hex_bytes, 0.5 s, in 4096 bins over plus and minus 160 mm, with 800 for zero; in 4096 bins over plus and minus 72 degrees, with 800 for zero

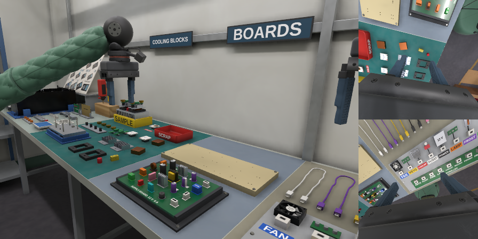R 296 77 308, 0 100 0, 49 0 -87, 110. L -183 111 723, 1 100 -1, -70 0 -72, 60. Camera 308, 0 23 97, 100 -1 0

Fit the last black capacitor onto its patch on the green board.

7FB8027FD8008008000006F883E79A800800800757
